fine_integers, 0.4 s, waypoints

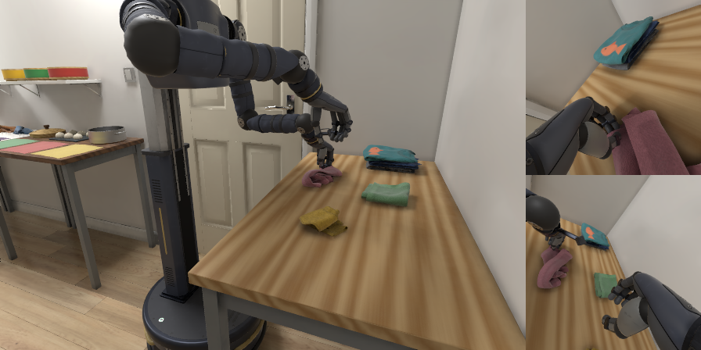R 516 -87 1008, 7 8 -99, 64 76 11, 28, tips 15 26 124, 21 69 125, 4 68 125, -13 69 121, -27 71 109. L 456 243 815, 1 2 -100, -43 -90 -3, 4, tips 16 -40 121, 21 -58 124, 4 -60 124, -12 -58 121, -28 -60 109. Base. Camera 650 -878 1172, -36 87 -32, 93 38 -2
51617,-8662,100773,10625,29133,1601,2772,1525,2573,12433,2116,6850,12531,406,6840,12517,-1269,6886,12128,-2709,7115,10890,45567,24265,81490,-30394,6864,-123,395,1602,-4014,12134,2100,-5838,12394,411,-5979,12387,-1241,-5796,12140,-2793,-6024,10935,0,0,0

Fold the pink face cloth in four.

51659,-8673,100751,10627,29136,1598,2731,1522,2585,12397,2035,6827,12530,403,6852,12521,-1272,6940,12132,-2720,7234,10889,45574,24437,81072,-30389,6875,-116,0,1587,-4620,11967,2105,-5444,12291,409,-5658,12389,-1241,-5535,12140,-2703,-5693,10933,42,0,-1
